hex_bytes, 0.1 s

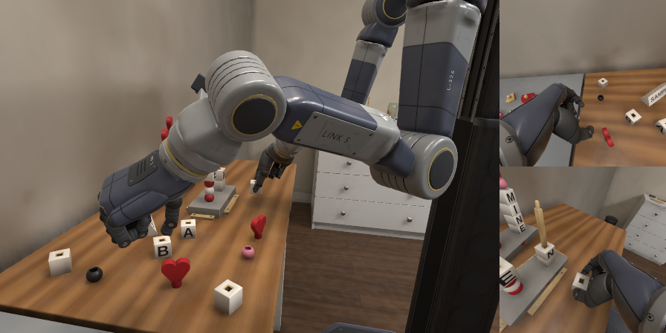R 24 268 756, -39 92 0, 1 0 100, 14, tips 15 25 124, 16 65 125, 7 44 68, -10 40 60, -21 39 54. L -139 199 367, -10 91 40, 97 0 24, 27, tips 15 -17 124, 15 -76 125, 6 -43 74, -10 -40 66, -21 -39 59. Base. Camera 321, 1 28 96, 100 -2 0

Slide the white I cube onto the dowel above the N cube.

83F80A7A88537FC742FFF8008008008008008008018017ED8008008007FE8087F2800800800800800800B77800800800800800800800800800800800800800800800800800800
